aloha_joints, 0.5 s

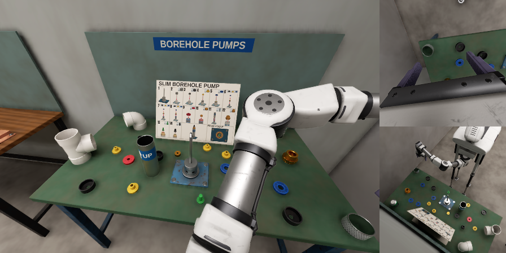R joints 18 116 84 83 64 97 73, 477 -485 324, -2 -1 -100, -5 100 -1, 110. Torso joints 687. Base. Head 5 36. Camera 257 8 648, 81 7 -59, 9 -100 0
[0.307, 2.022, 1.467, 1.453, 1.113, 1.700, 1.272, 1.00, 0.687, 0.000, 0.000, 0.000, 0.088, 0.630]

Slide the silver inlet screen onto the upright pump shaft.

[0.304, 1.932, 1.510, 1.410, 1.078, 1.589, 1.044, 0.85, 0.687, 0.000, 0.000, 0.000, 0.088, 0.630]
